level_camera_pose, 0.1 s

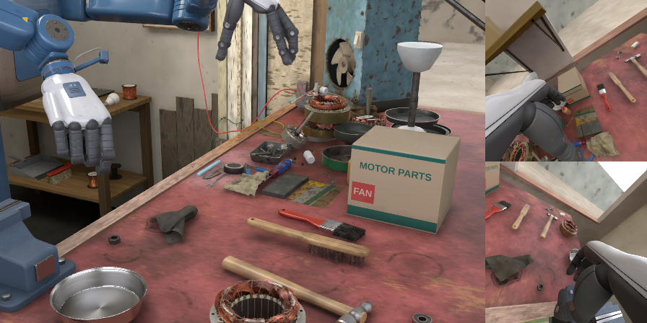R -296 412 1075, 0 100 0, 59 0 -81, 22, tips 23 35 155, 24 96 156, 9 62 105, -14 57 94, -30 56 85. L 28 228 1369, 0 100 0, -96 0 28, 136, tips 21 15 175, 30 -149 177, 6 -149 178, -18 -150 173, -40 -147 146. Camera 1452, 0 34 94, 100 0 0
R426603519500600500559500419022t500500500i500500500m500500500r500500500l500500500 L507557592500600500404500528136t500500500i500500500m500500500r500500500l500500500

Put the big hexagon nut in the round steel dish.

R428608520501600500553499415018t501504499i501497499m500500498r500500498
